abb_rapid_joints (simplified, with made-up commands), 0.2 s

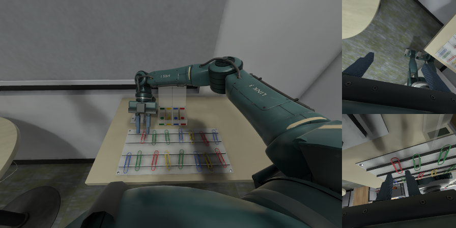R joints 89 17 -108 64 -45 88 -114, 446 -44 38, -58 29 -76, -44 -90 0, 28. L joints -8 137 20 84 136 -100 11, 389 395 374, 0 0 -100, 0 -100 0, 110. Torso joints 374. Base. Head -22 44. Camera 105 -31 444, 67 -27 -69, -38 -93 0
T_ROB_R: MoveAbsJ [89.3,16.6,-107.5,63.8,-44.6,88.4,-113.8], v10, fine, tool0;
T_ROB_R: g_MoveTo 28.4;
T_ROB_L: MoveAbsJ [-7.7,136.8,20.4,84.3,136.0,-100.4,10.9], v10, fine, tool0;
T_ROB_L: g_MoveTo 110.0;
Set_torso [374.2];
Set_base [0.0,0.0,0.0];
Set_head [-22.3,44.0];

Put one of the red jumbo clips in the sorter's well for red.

T_ROB_R: MoveAbsJ [87.7,16.4,-107.6,63.2,-45.4,87.3,-115.0], v80, fine, tool0;
Set_base [0.0,0.1,0.0];
Set_head [-22.1,44.0];
